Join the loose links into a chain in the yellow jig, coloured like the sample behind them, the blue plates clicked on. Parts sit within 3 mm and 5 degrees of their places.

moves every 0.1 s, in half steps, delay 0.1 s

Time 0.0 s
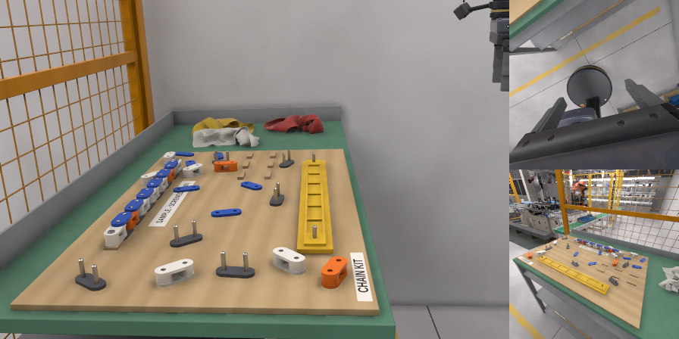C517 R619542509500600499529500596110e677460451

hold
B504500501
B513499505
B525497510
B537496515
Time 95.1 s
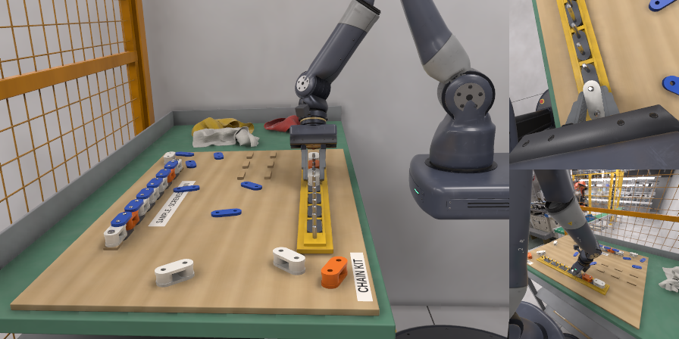C517 R529597542495587450401500511027e573472563

hold
R502500500500500500514
R502500500500500500513
hold
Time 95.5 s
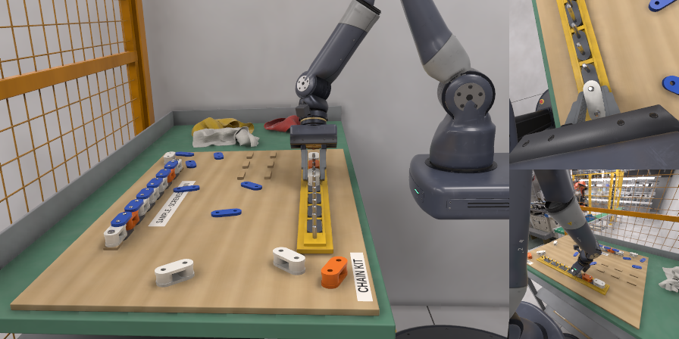C517 R530597542495587450401500511033e574472563

hold
hold
hold
R500486500
R502470500
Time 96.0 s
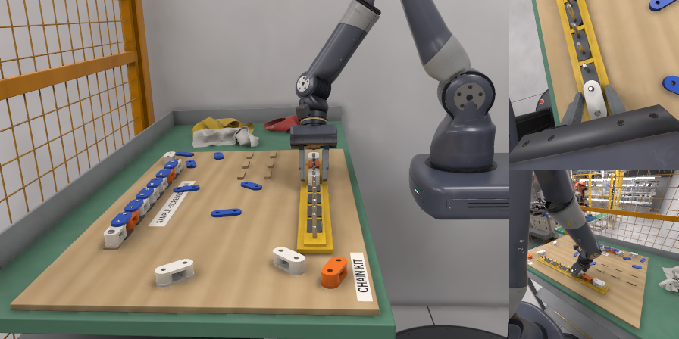C517 R530597542495587450401500511040e573472563

R502460500
R499456504
R481458517500508500500
R458466531498518500540
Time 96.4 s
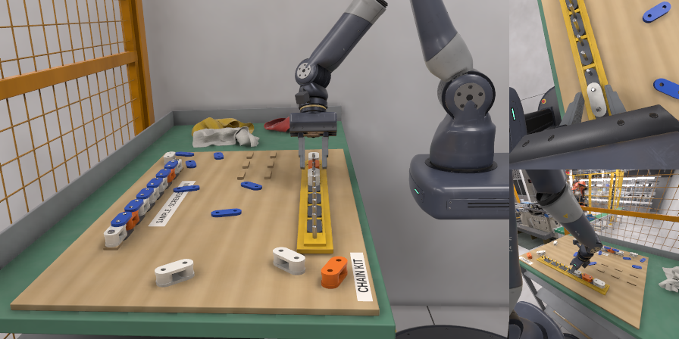C517 R529589543494587450401500512040e580469562

R434480547498528500500
R420490560498534500500
R413496565498538502500
R410498567498538502500
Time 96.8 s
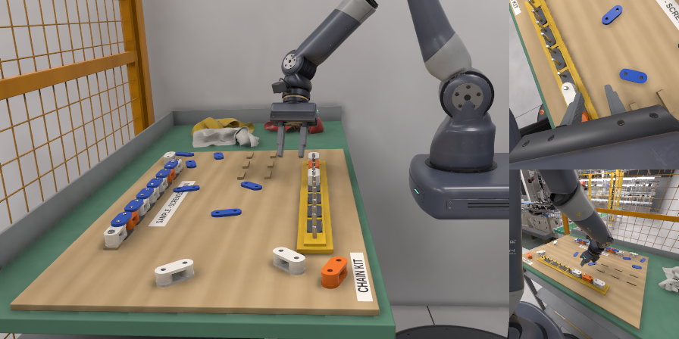C517 R514585553484586452406501533040e578470565

R410498567498538502500
R410498569500540502500
R413498565500538502500
R413498565499538504500
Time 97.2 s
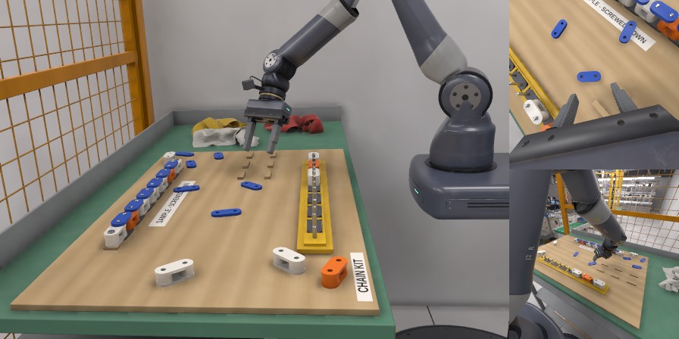C517 R494585568470585457419501559066e571475571

R412498567499538504500
R412498569498538502500
R412498569500538502500
R412498569499540504500
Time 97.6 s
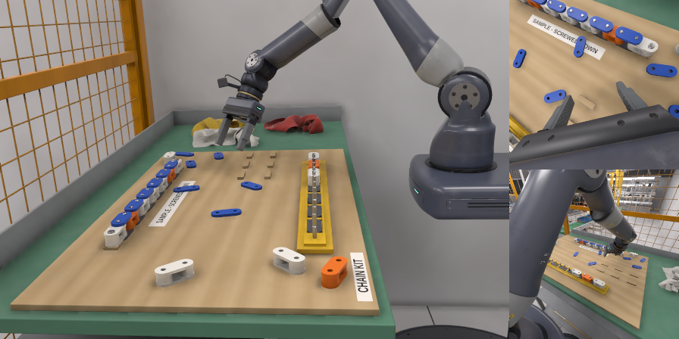C517 R475585583458584467439501579080e563482576

R414498568499540504500
R414498568499538504500
R414496568499538504500
R414496568501538504500
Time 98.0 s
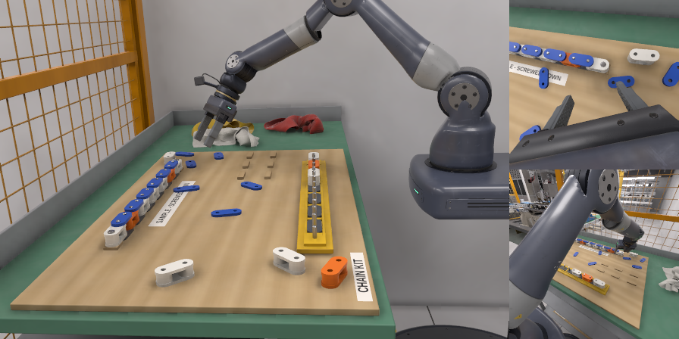C517 R456585598449583479464501593080e555492581

R414498570502540502500
R416500568500538502500
R421508563501536504500
R433518555501532504500
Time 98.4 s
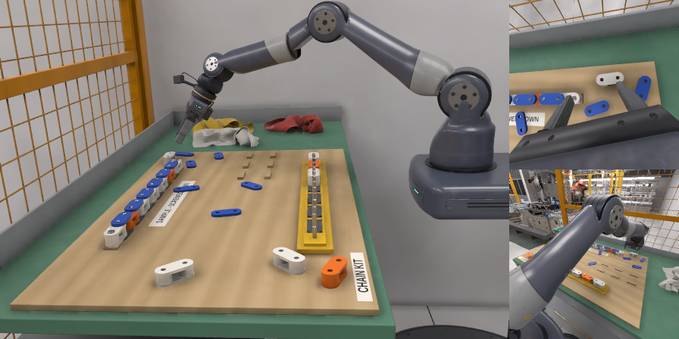C517 R437585613444583495492501600080e546507585

R459528533502520502500
R483534515502508502500
R495522503
hold
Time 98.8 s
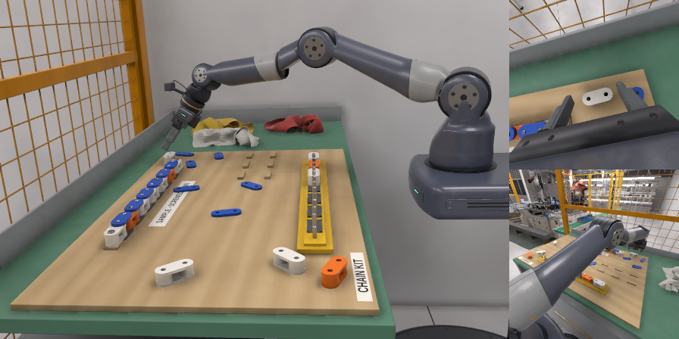C517 R429592619443582502504500600080e539522587

R500498498500500500500
hold
hold
hold
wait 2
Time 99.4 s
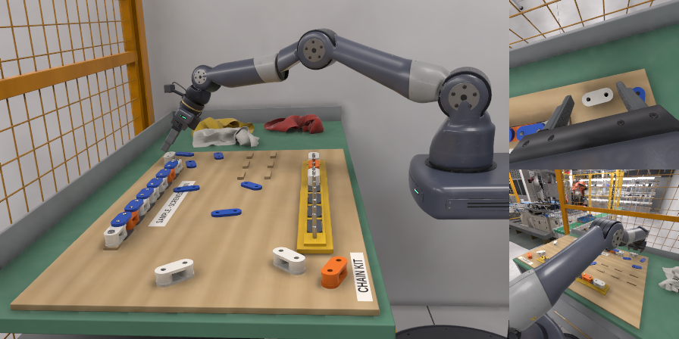C517 R429592619443582502504500600080e539523587

R504496499
hold
hold
hold
R500522500
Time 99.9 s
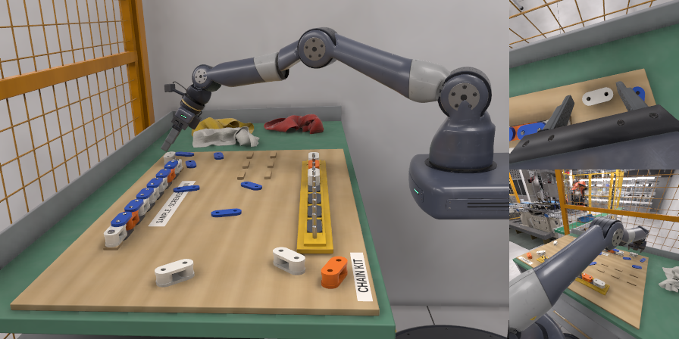C517 R429592619443582502504500600080e539522587

R498544502500502500500
R498550502
R500540500
R502522500
